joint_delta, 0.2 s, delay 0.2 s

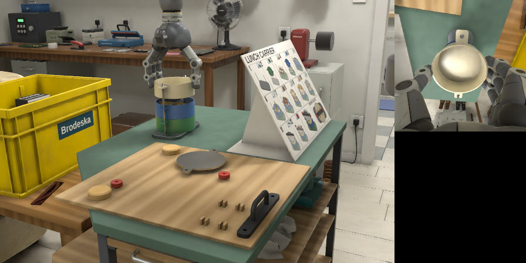R joints 10 60 9 55 -30 77 -29, 787 -76 163, 1 0 -100, 99 10 1, 118, tips 0 -73 176, 30 62 178, 0 69 178, -30 61 178. Torso joints 759. Base. Camera 59 1044 415, 48 -83 -30, -87 -50 -2

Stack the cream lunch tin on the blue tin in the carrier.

R501504500502502492503485t500526501i500486500m500481501r500487500 B500500500
